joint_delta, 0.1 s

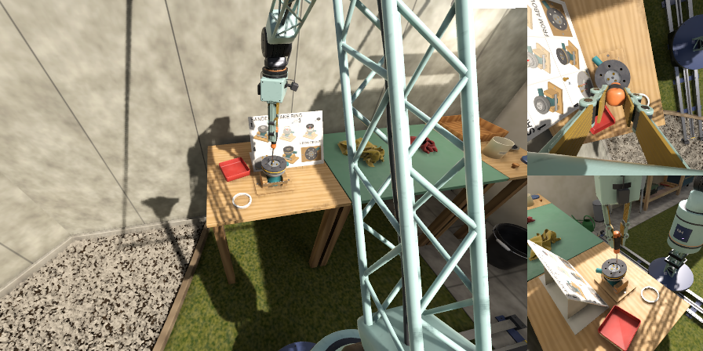R joints -1 33 93 0 54 114, 829 8 309, 0 0 -100, -92 40 0, 31. Torso joints 162. Base. Camera 62 194 778, 73 -14 -67, -19 -98 0

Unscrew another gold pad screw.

R499500503500496312491 B500500500
